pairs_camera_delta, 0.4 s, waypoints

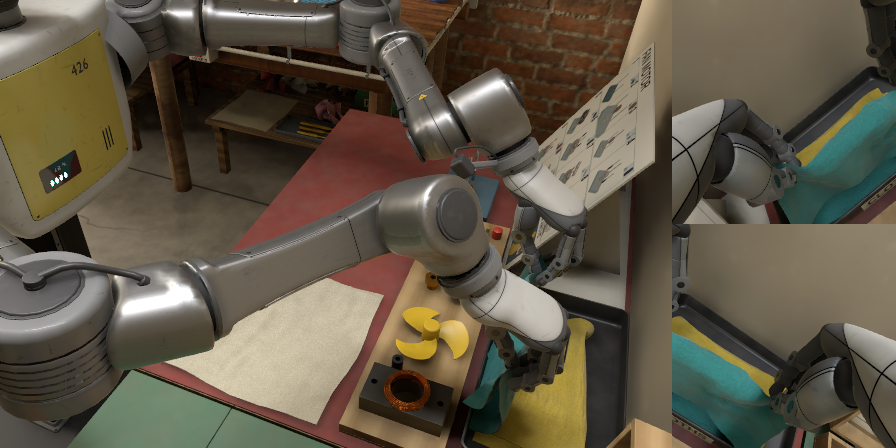R 205 159 685, 4 75 66, 93 21 -29, 0, tips 18 49 132, 25 60 135, 6 57 134, -11 54 131. L 273 60 812, -1 81 58, -86 -31 42, 0, tips 19 -51 132, 29 -61 135, 7 -61 135, -11 -55 132. Base. Camera 677, 1 -78 -63

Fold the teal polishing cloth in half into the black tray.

R: position x=+15 y=+21 z=+9 rotation rx=-0.1 ry=+0.2 rz=-0.2 thumb thumb_x=+3 thumb_y=+27 thumb_z=-15 index index_x=-4 index_y=-19 index_z=-8 middle middle_x=+0 middle_y=-8 middle_z=-4 ring ring_x=+0 ring_y=+0 ring_z=+0 | L: position x=+16 y=+21 z=+8 rotation rx=-0.1 ry=+0.1 rz=-0.2 thumb thumb_x=+3 thumb_y=-26 thumb_z=-14 index index_x=-7 index_y=+19 index_z=-8 middle middle_x=-1 middle_y=+10 middle_z=-5 ring ring_x=+0 ring_y=+0 ring_z=+0 | base forward=+0 left=+0 turn_left=+0.0
